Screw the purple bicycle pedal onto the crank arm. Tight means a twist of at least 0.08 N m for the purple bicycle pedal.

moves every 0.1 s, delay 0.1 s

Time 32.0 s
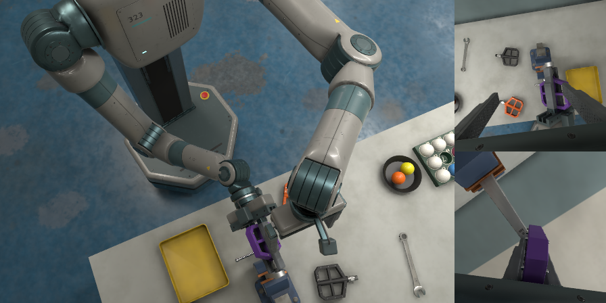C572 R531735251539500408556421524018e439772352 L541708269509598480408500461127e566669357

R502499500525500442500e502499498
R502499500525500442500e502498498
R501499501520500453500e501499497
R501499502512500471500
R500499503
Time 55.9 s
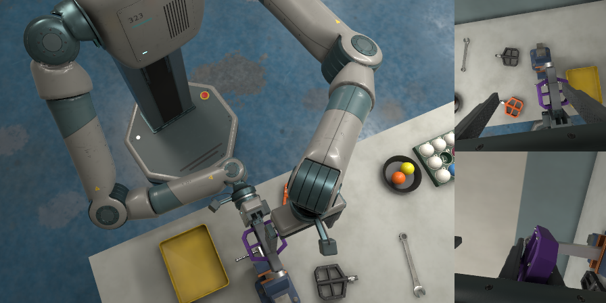C572 R532735251540500408479597491026e423739291 L541708269509598480408500461127e566669357

R499498500472501565500
R500499501472500565500e512460477
R500499501472500565500
R500499501472500565500
R499499501472500565500e517457483
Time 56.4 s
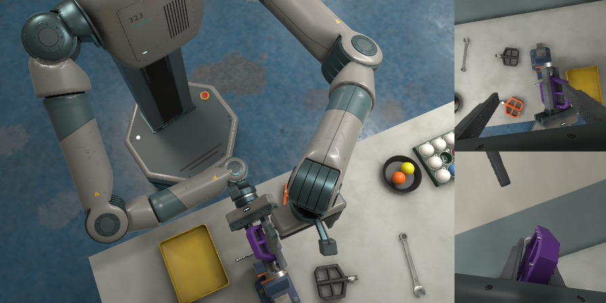C572 R532735251539499408412528462026e428722281 L541708269509598480408500461127e566669357

R500498501472500565500
R500498501472500565500
R500499501474501561500e522457491
R499499501481501543500
R499498501490501523500
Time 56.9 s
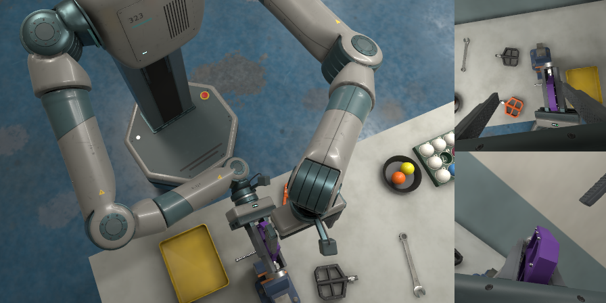C572 R532735251540499408429436470026e436704276 L541708269509598480408500461127e566669357

R499499501
R500499501500500502500
hold
hold
R500499501507500485474
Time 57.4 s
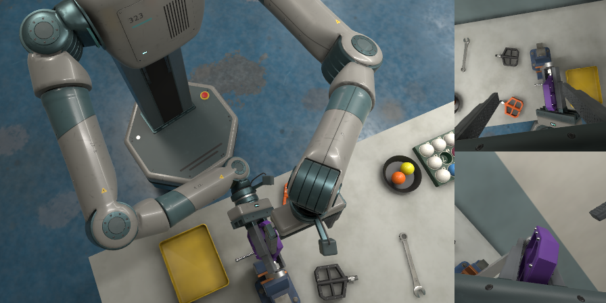C572 R532735251539500408434431472026e436702276 L541708269509598480408500461127e566669357

R500499501514500469500
R499499502521500452500
R499500502525500443500
R499500502527500437500e483543513
R500500502528500435500
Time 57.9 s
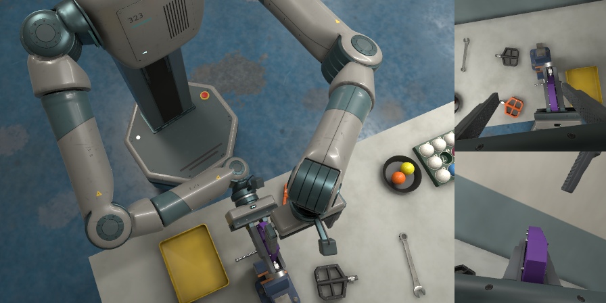C572 R532735251539500408408495461018e430716279 L541708269509598480408500461127e566669357

R500500502528500435500
R500500502528500435500e488543521
R500500502528500435500
R501500502528501434500e493539525
R501500502528501434500
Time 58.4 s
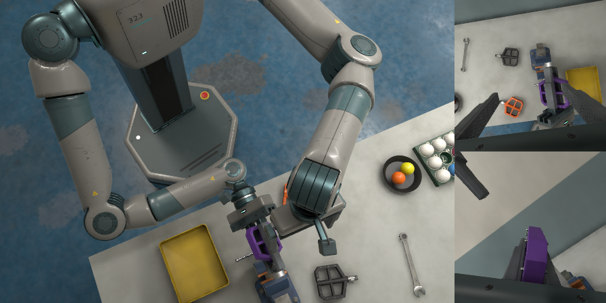C572 R531735251540500408450584478018e424733287 L541708269509598480408500461127e566669357

R501500503528500434500
R502499503529500435500e498537530
R502499503529500435500
R502499503528500435500e502532532
R502498503528500434500
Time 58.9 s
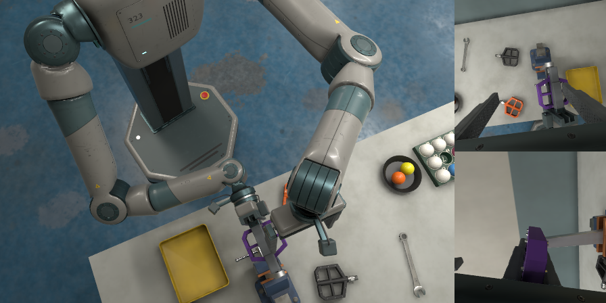C572 R531735251539500408542589518018e422749300 L541708269509598480408500461127e566669357

R502498503528500434500e505529536
R502497503529500434500
R501497503529500434500e509527539
R501497503528500434500
R501496502528500435500e513523542
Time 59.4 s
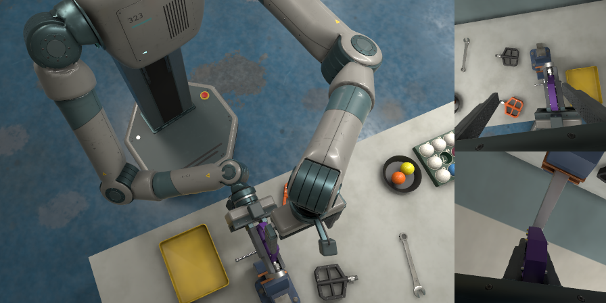C572 R532736251540500408592494539018e424761316 L541708269509598480408500461127e566669357

R500496502528500435500e514521543
R500496502528500435500e516518544
R500496502529500434500e519516546
R499497502529500434500e521514547
R499497502529500434500
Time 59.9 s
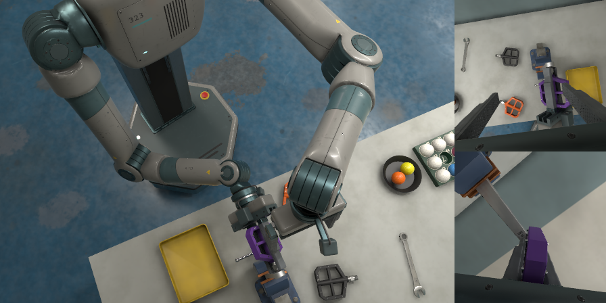C572 R532736251540500408549415521018e431769335 L541708269509598480408500461127e566669357

R499497502528500435500e525508548
R498498501527500439500
R498498501519500457500
R498499501510500477500
hold
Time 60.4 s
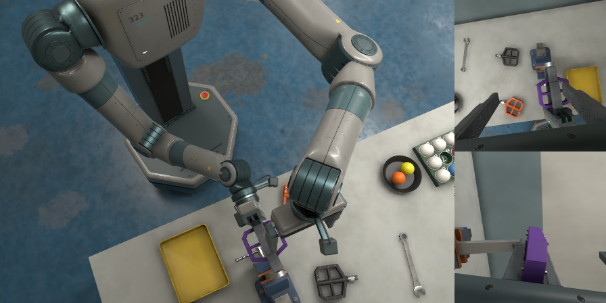C572 R532735251540500408476404490018e439772352 L542708269509598480408500461127e566669357

hold
hold
hold
R498499501493500514510e493499485
R498499501487500530508
R498499501479500546500e481496460
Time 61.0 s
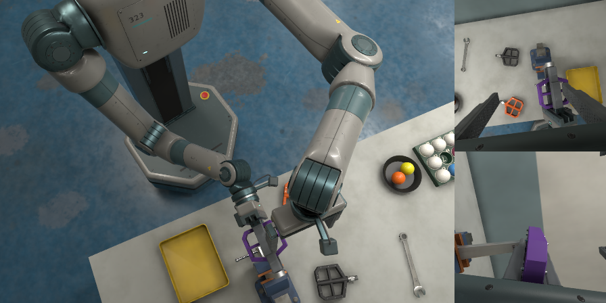C572 R532735251539500408482402493028e437772349 L542708269509598480408500461127e566669357

R499499501476500556500
R499500501473500561500e479489450
R500499501473500563500
R499499500472500563500e483483451
R500499501473500563500
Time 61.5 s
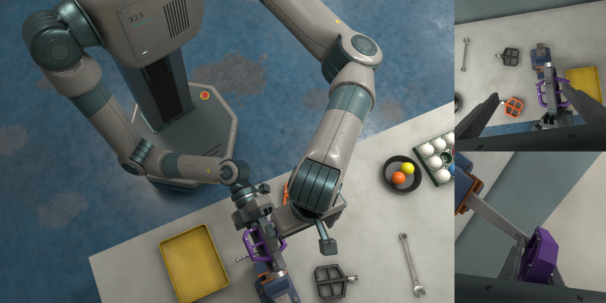C572 R532735251539500408561425526026e429768330 L541708269509598480408500461127e566669357

R499499500473500563500e487479453
R499499501473500563500
R499499500472500563500e491475456
R499499501472500563500
R500499501472500563500e496471460
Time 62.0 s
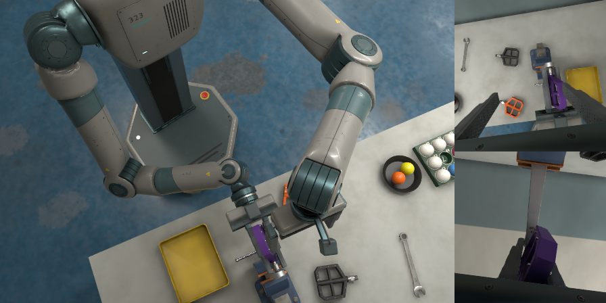C572 R532735251540499408590517539026e423759312 L541708269509598480408500461127e566669357

R500499501473501563500
R500499501473501563500e500468463
R499499501473501563500
R499498500473500563500
R500499501473500563500e504465469
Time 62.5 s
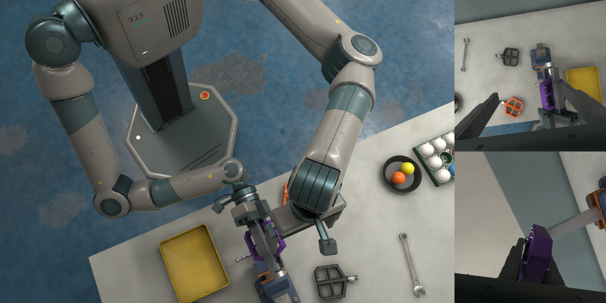C572 R532735251539499408534593514026e423746297 L541708269509598480408500461127e566669357

R500499501473500564500
R500499501472500563500
R499499500472501563500e509463475
R499499500472501563500
R499498501473501563500
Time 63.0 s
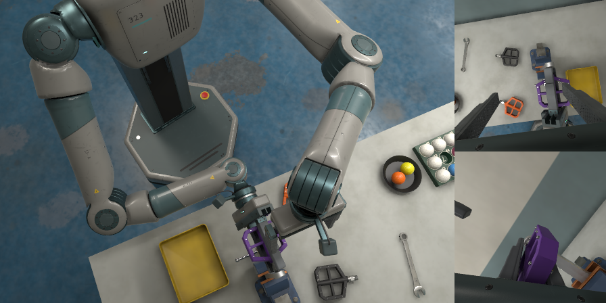C572 R532735251539499408445580475026e425731286 L541708269509598480408500461127e566669357

R500499501473501563500e514459480
R500498501473500563500
R500498501473500564500
R500499501473501564500
R499499501475501560500e520459489
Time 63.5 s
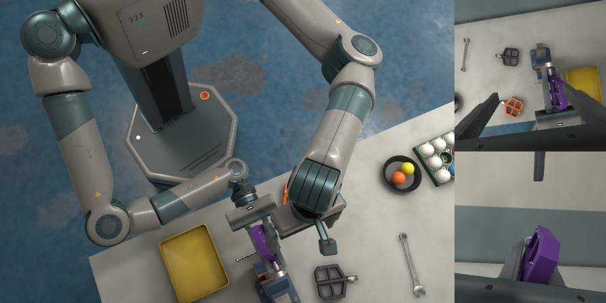C572 R532735251540499408409490461026e431713278 L541708269509598480408500461127e566669357

R499499501482501542500
R500498501491500522500
hold
hold
R499498501500500500500
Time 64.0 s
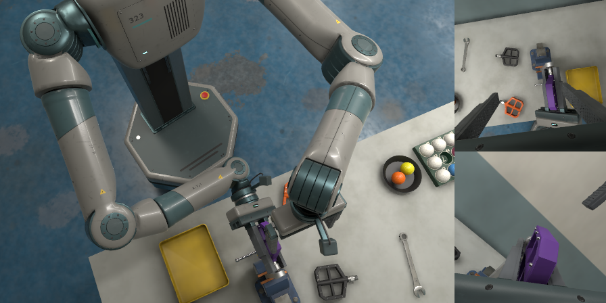C572 R532735251539500408425442468026e435706276 L541708269509598480408500461127e566669357

hold
R500499501503500492474
R500499501509500478500
R500500501517500462500
R500500501522500449500
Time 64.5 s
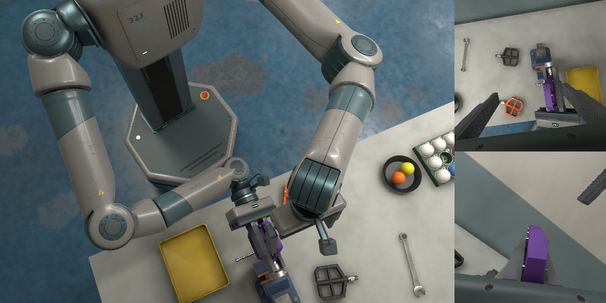C572 R532735251540500408415462463018e433710277 L541708269509598480408500461127e566669357

R500500501525500442500e485539513
R500500501527500438500
R500500502528500437500
R500500502528500436500e489541520
R500500502528500436500
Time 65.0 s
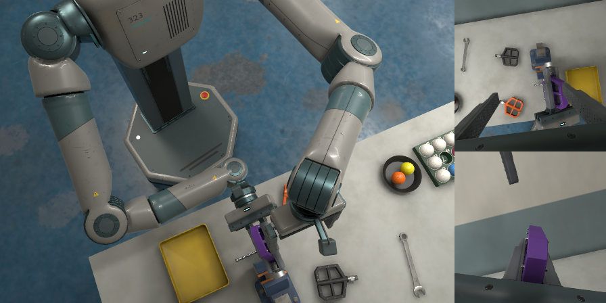C572 R531735251540500408424556467018e426727283 L541708269509598480408500461127e566669357

R501500502528500437500
R501499502528500437500e494537526
R501499502528500437500
R501499502528500436500e498534529
R501499502528500436500
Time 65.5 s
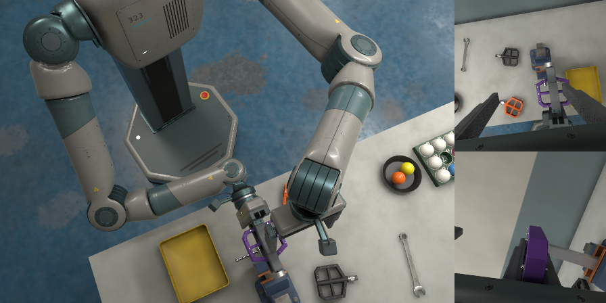C572 R531735251540500408504600502018e422743294 L541708269509598480408500461127e566669357

R501499502528500436500e501532532
R501498502528500436500
R501498502528500437500e505529534
R501498502527500437500
R501498502527500437500e508526537
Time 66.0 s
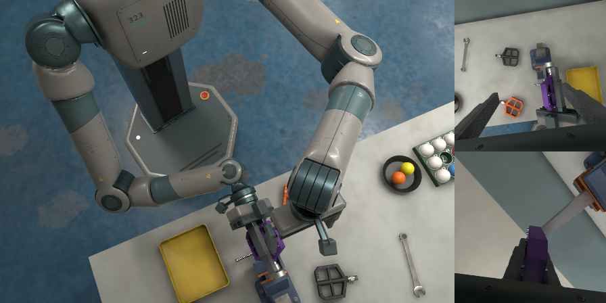C572 R531736251540500408580549535018e423756309 L541708269509598480408500461127e566669357

R501497502528500436500
R501497502528500436500e512522540
R501497502528500436500
R500497502527500437500e515518542
R500497502527500437500
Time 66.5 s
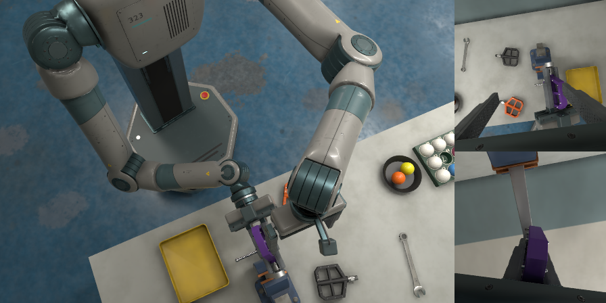C572 R532736251540500408580450534018e427766326 L541708269509598480408500461127e566669357

R500497502527500437500e519514543
R500497501528500437500
R499498501528500437500e523509545
R499498501527500437500e525505547
R499498501523500448500
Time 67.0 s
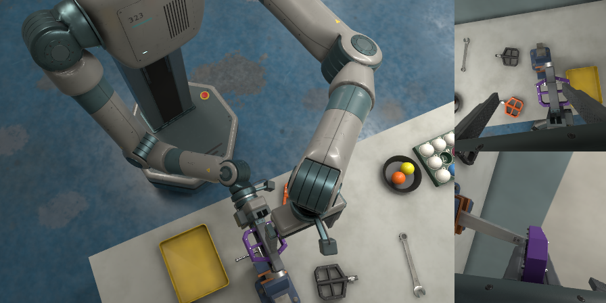C572 R532735251540500408503400501018e436772346 L541708269509598480408500461127e566669357

R499499501514500468500
hold
hold
hold
hold
R499499501493500515510e494499485
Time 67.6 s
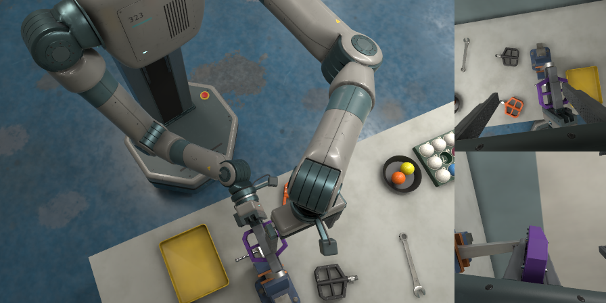C572 R532735251540500408475404489018e439772353 L541708269509598480408500461127e566669357

R499499501486500532508
R499499501478500549500e480496458
R499499501474500559500
R499499501471500565500e478489447
R499499501471500567500
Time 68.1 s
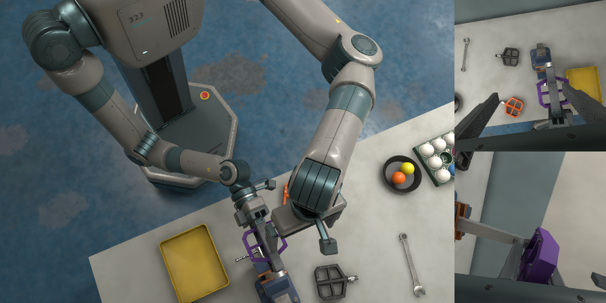C572 R532735251540500408532406514026e431770338 L541708269509598480408500461127e566669357

R499499500471500567500e483481448
R499499500471501567500
R499499500470500568500e488476451
R499499501470500568500
R499499501471500568500e492472454
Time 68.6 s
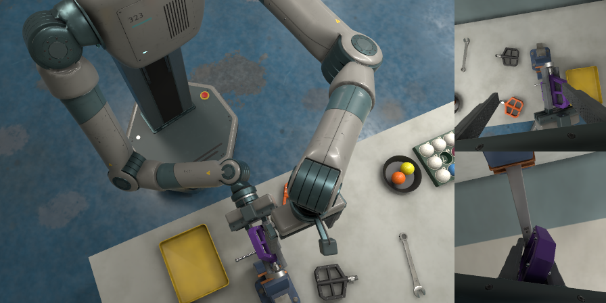C572 R532735251539499408591488539026e424762317 L541708269509598480408500461127e566669357

R500499501471500567500
R500499500471501567500e498468458
R500499500471501567500
R499498500471501568500e501465463
R499499501471500568500
